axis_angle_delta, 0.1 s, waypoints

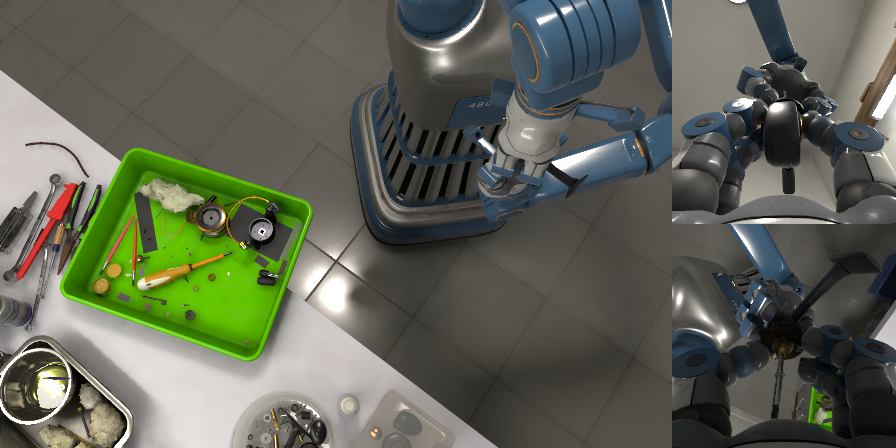R 437 -145 362, -10 23 -97, 85 -48 -20, 24, tips 0 -23 106, 15 23 109, -15 23 108. L 429 -135 312, 5 -20 98, 49 -85 -20, 22, tips 0 23 115, 15 -22 117, -15 -22 117. Camera 687 -402 901, -31 4 -95, 14 99 0

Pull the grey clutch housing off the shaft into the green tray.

right position: 0.0 0.1 -0.3; rotation: 0.55 -0.83 -0.04 0.8; gripper: 2.5; thumb: 0.0 -0.1 0.1; index: 0.0 0.1 0.1; middle: 0.0 0.0 0.1
left position: 0.0 0.0 0.1; rotation: 0.12 0.99 0.01 0.2; gripper: 0.8; thumb: 0.0 -1.5 -0.8; index: -0.8 1.4 -0.7; middle: 0.9 1.3 -0.7
